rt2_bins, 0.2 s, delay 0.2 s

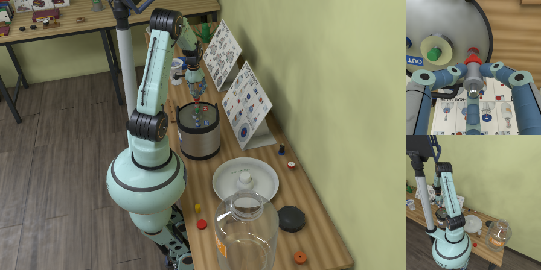R 239 393 299, 0 0 -100, 50 87 0, 20, tips 0 -18 146, 15 9 147, -17 9 147. Base. Camera 15 -1169 1460, 11 73 -67, 98 -21 -6

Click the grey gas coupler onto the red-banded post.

0 128 128 124 128 128 128 246 128 128 128 128 128 128 128 128 128 128 128 128
